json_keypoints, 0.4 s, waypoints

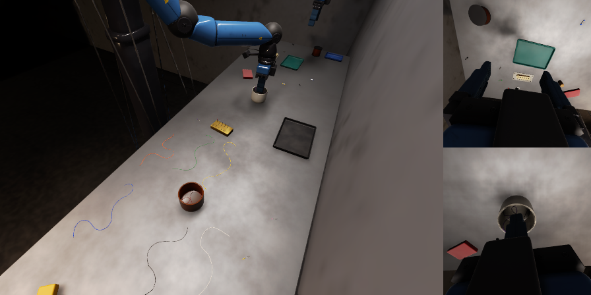R 445 143 906, 0 0 -100, 14 -99 0, 0. L 517 655 1062, 0 0 -100, 0 -100 0, 94. Base. Camera 648 -638 1399, -29 60 -75, 88 47 4
{"right": {"points": [444.9, 143.2, 1025.5, 443.5, 153.2, 905.5, 446.4, 133.4, 905.5]}, "left": {"points": [517.1, 654.6, 1181.6, 517.1, 597.7, 1061.5, 517.1, 711.7, 1061.6]}, "base": [0.0, 0.0, 0.000]}

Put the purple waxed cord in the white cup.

{"right": {"points": [444.6, 143.4, 991.7, 443.4, 153.5, 871.7, 446.3, 133.7, 871.7]}, "left": {"points": [517.5, 655.4, 1180.9, 517.4, 598.3, 1060.9, 517.4, 712.3, 1060.9]}, "base": [-0.1, 0.0, 0.000]}
